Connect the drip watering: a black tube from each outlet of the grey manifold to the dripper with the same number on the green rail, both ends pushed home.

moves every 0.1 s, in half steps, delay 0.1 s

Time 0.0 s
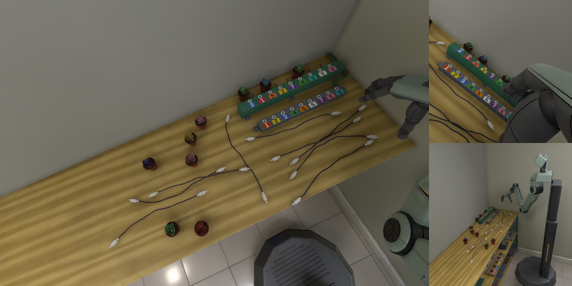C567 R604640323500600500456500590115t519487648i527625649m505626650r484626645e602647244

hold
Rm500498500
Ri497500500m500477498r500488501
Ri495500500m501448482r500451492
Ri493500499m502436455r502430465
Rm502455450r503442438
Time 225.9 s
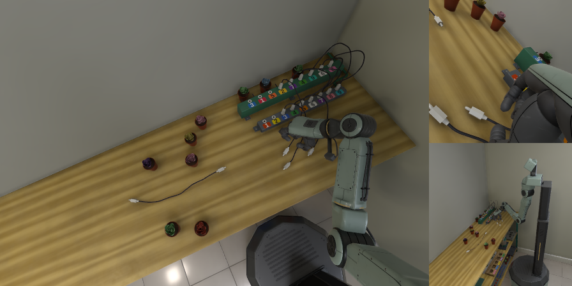C567 R558702329496600494421501562014t522533629i523580630m508553589r487548580e575671237

R482512487494498493500
R476516484492498489500
R477518483492498489500
R483520485494498490500
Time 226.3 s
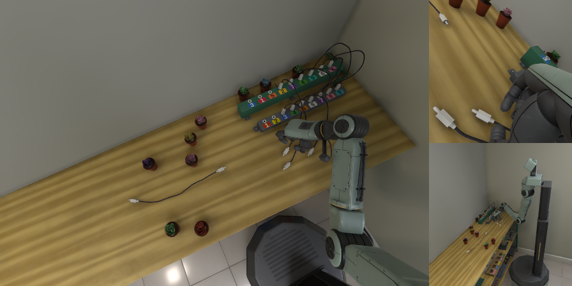C567 R555704327501600490421507561014t522533629i523580630m508553589r487548580e574671236

R489522490t500501500i500499500
R495520497498500499500t500504500i501495500
R498518499
R498510499t500504500i501495500
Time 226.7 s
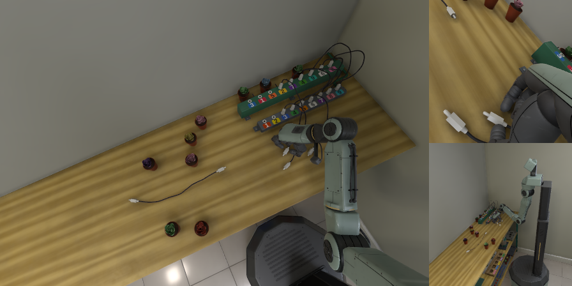C567 R552709324505599487421512560012t523534629i523578630m508553589r487548580e572672235

Ri500495500
Ri500495500
Rt500502500i500495500
Rt500502500i501495500
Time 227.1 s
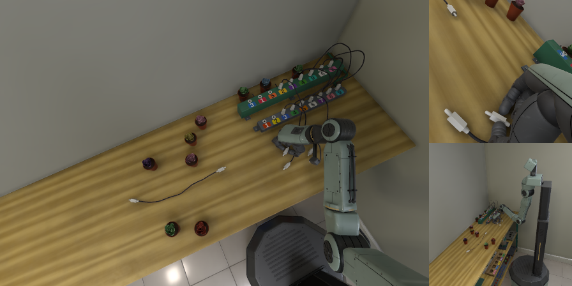C567 R552710324505599487421512560004t523538629i524571630m508553589r487548580e572672235

Rt500503500i501495500
Rt500504500i501495500
Rt500502499i500498499
Rt500504497i500497497m500500498r500500498
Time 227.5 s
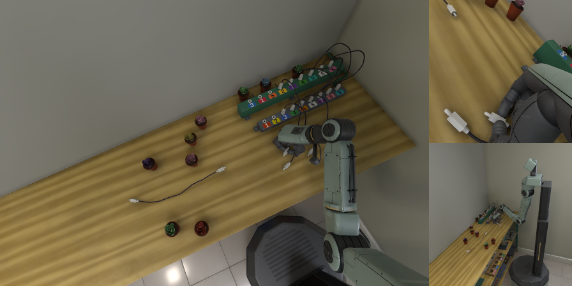C567 R552710324505599487421512560000t523540629i525567631m508553589r487548580e572672234

Rt500506497i501494496m500500496r500500497
Rt500507498i501493497r500500497
Rm500500497r500501497
Rt501507497i502492496m500500497r500501497
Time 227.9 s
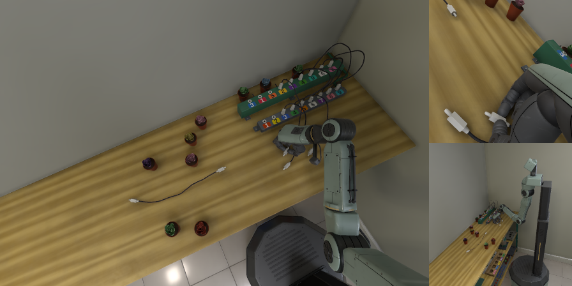C567 R552710324505599487421512560000t522541628i525567631m508553586r487548577e572672234

Rt501508496i502491495
hold
Rt501509496i501490494m500500499r500500499
R500494500
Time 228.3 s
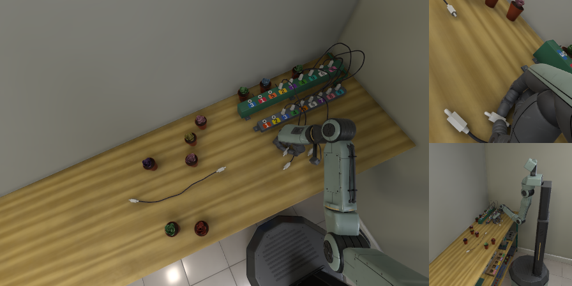C567 R552710324505599487421512560000t523541629i525567631m508553583r487549574e572672235

R500488500t501510496i502489494
R501476503501500498500t501511495i502489493
R500468504504500497500i502488493
R496462509511500492500t501512494m500500499r500500499
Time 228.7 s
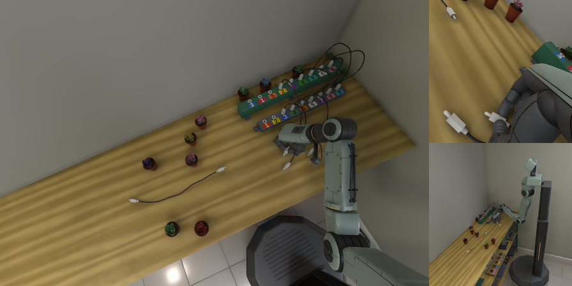C567 R552707324506599487421512560000t523541629i525566632m508553583r487549573e572672235

R493462519518500486500i503487492
R491462524522502482500
R489462528526502477500t502513493i503486491
R490462531529502476500
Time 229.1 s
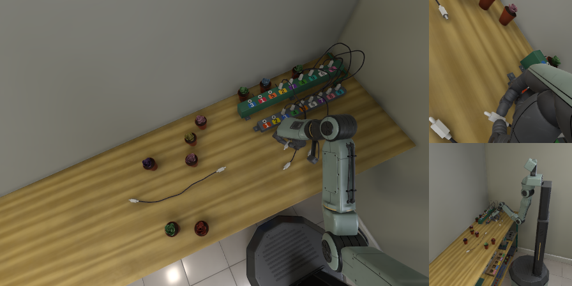C567 R551699329515599499423513562000t523541629i528566632m508553582r487549573e571672235

R490462531531502477500t502515493i501486490m500500499r500501499
R488462530531500477500
R488462530529500476500
R489466532529502476500t501516492i503484490m500500499r500500499
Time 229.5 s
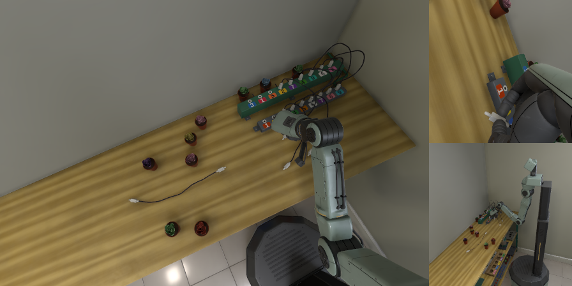C567 R550690336533592520426512566000t523541629i525566631m508553581r487550572e568672233

R489472532531502477500t502517491i504484489
R489482532531500477500
R488488534531500477500t501518490i503483488m500500499
R489496537531502477500
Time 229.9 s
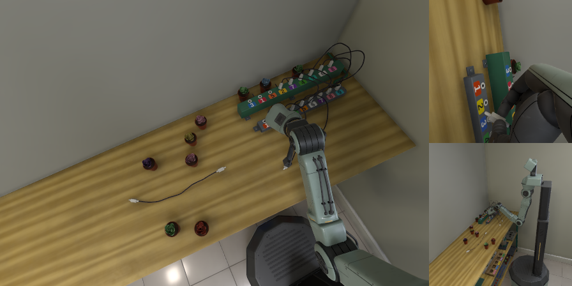C567 R548683345548578539429510569000t523541629i525566631m508553580r487550571e566672231

R488504539531502477500t502519490i504482487r500501499
R488508539532502475500
R489510537532502475500t502520489i504481486m500501499
R488514534528500478500
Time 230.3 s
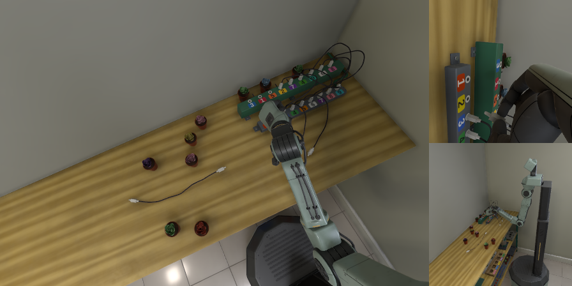C567 R546682354562558554431506573000t523541629i525566631m508553579r487551570e565673229

R489522532525500479500t502521488i504480485r500500499
R492534527520500485500
R495546515513498491500t503522488i505479485m500500499
R499544506
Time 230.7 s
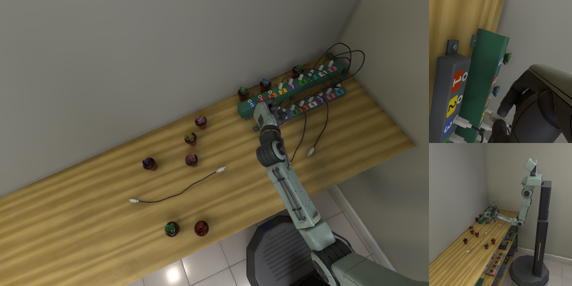C567 R544686361569537562433503574000t523542629i525566631m508554579r487551569e564673228

R501534503t503523487i505478484m500500499r500500499
R500520500500500500500
Rt503524486i506477483m500500499
hold
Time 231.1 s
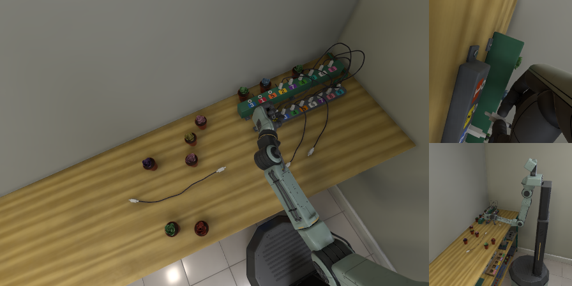C567 R544693362570533563432502574000t523541629i525566631m508554577r487551568e564673228

hold
hold
hold
R503510504t503525485i506476482m500500499r500501499
R505520504
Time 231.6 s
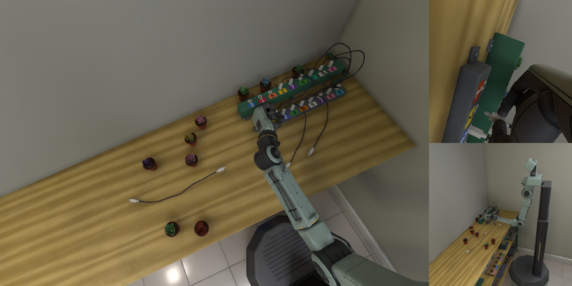C567 R544693362570534563432502574000t523541629i525566631m508554577r487551568e564673228

R503522504
R500516500
R500512500
R500512500500500500500
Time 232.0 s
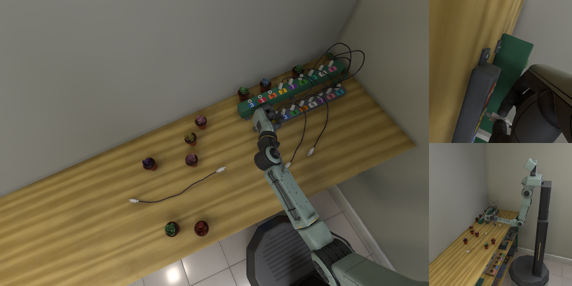C567 R544697363570534563432502574000t523542629i525566632m508554576r487552567e564673228

R500510500
hold
hold
hold
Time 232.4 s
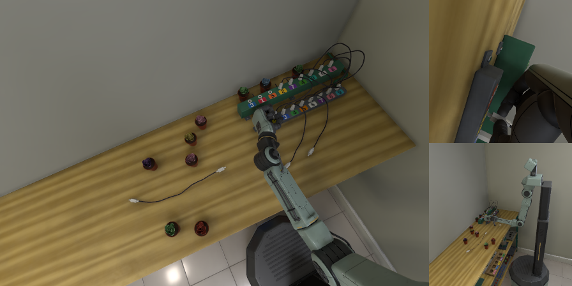C567 R544698363570533563432502574000t522542629i525566632m508554576r487552567e564673228

hold
hold
hold
hold
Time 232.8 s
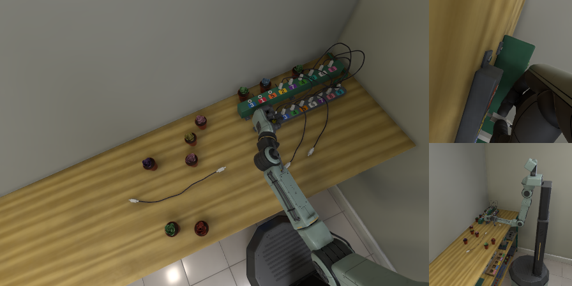C567 R544698363570534563432502574000t521542629i524566632m508554576r487552567e564673228

hold
hold
hold
R503512495t505524487i506476481
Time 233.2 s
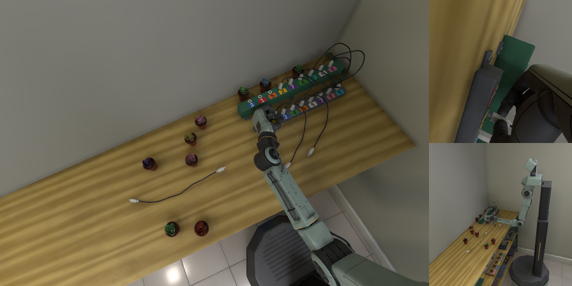C567 R544698363570534563432502574000t521542628i524566632m508554576r487552567e564673228

R502518492
R501524489
R502528490
R504532491
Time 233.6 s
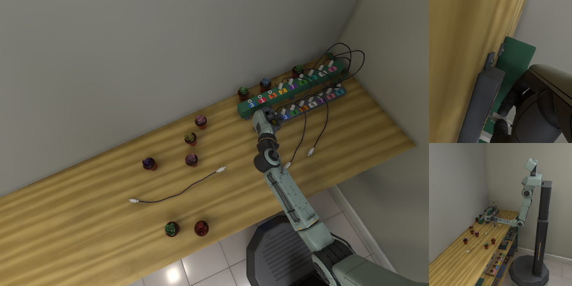C567 R544699362570533564432501574000t521543629i524567632m508554576r487552567e564673228

R506536492t505524486i506476482
R506538492
R508538493
hold
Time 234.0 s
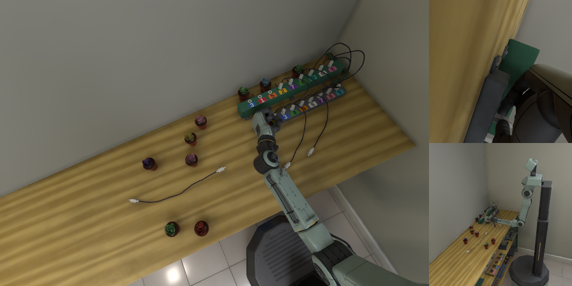C567 R544701361570533564432500574000t518543628i524568632m508554576r487552567e564673227

hold
hold
R506522496
R503510499
R503502499
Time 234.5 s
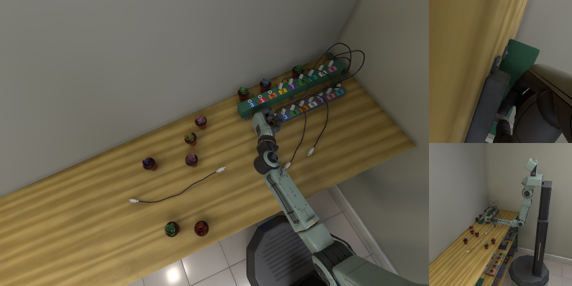C567 R544701361569533564432500573000t518544628i524568633m508554576r487552567e564673227

R502494501
hold
R503496499
hold
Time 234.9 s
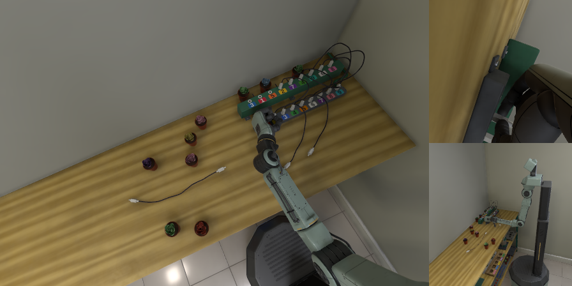C567 R544701361570534563432502574000t519543628i524567632m508554576r487552567e564673227

hold
R502498501t503512494i503486492
R502500501t499500500i500499500
Rt500499500i499500500
Ri499501500
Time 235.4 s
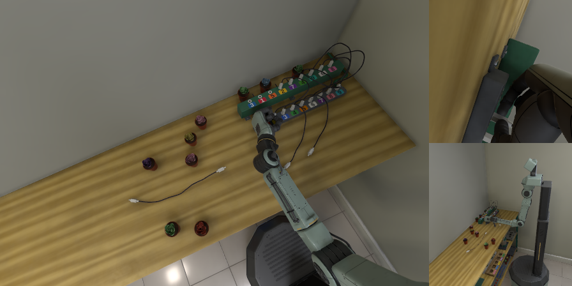C567 R544700362570533563432502574000t520543628i525568633m508554576r487552567e564673228

R502500501t500499500i500501500
R501498498t500499500i500502500
R494490493t500495500i499506500m500500501r500500501
R485482484t501491501i498511498m500499506r500498505
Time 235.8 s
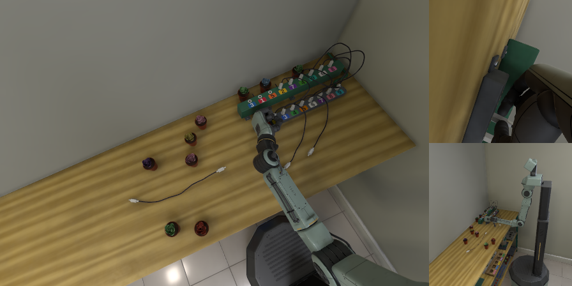C567 R544700361570533563432502574001t520541629i524569633m508554576r487552567e564673227

R482472478496500503500t502491500i499510498m500500507r500499506
R484460477492500507500t502495500i499505499m500500507r500499506
R493448477486500516500t502499500i500501500m500500507r500499506
R501440474480498519500t501501500i500499500m500499506r500498505
